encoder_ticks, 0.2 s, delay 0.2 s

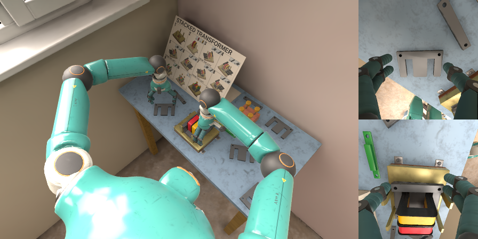R joints 80 17 -62 77 -108 96 82, 451 50 68, -1 0 -100, -99 17 1, 94, tips 0 -58 145, 12 53 147, -12 52 146. L joints 82 63 -85 81 -86 73 -33, 520 315 51, -1 1 -100, 39 -92 -2, 90, tips 0 54 146, 12 -53 147, -12 -53 147. Torso joints 485. Base. Camera 11 -130 916, 44 31 -84, 51 -86 -6
2954,2240,1341,2929,814,3138,2980,94,0,-58,145,12,53,147,-12,52,146,2979,2763,1080,2968,1073,2882,1677,90,0,54,146,12,-53,147,-12,-53,147,485,0,0,2048

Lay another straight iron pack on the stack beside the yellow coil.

2955,2240,1341,2929,814,3138,2980,90,0,-53,146,12,53,146,-12,53,146,2952,2749,1072,2964,1048,2847,1687,91,0,54,146,12,-53,147,-12,-54,147,485,0,0,2048
